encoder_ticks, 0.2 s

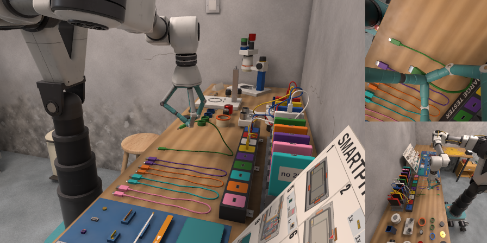R joints 94 31 -105 128 82 -77 100, 433 -13 82, 2 3 -100, 100 -5 1, 0, tips 0 -5 163, 6 1 168, -8 2 167. Torso joints 377. Base. Camera 611 -766 409, -23 90 -36, 97 25 -1
3114,2402,853,3506,2976,1174,3191,0,0,-5,163,6,1,168,-8,2,167,377,0,0,2048

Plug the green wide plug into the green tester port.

3123,2444,817,3540,2829,1183,3224,0,0,-1,162,-7,-4,160,5,-3,160,377,0,0,2048
